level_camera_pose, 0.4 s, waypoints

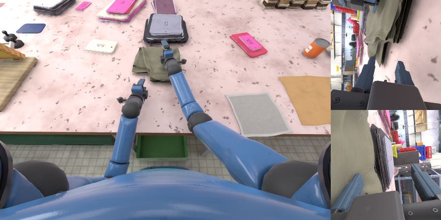R -7 548 745, -25 14 96, -4 -99 13, 93. L -125 583 497, 9 34 94, 1 94 -34, 40. Base. Head 0 60. Camera 650, 0 87 50, 100 0 0
R498637436475514596496401513093 L469646374509534594501594466040 B500500500 E500500

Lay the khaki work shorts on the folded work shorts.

R498638436475515596496401514094 L480649373508534594501594466040
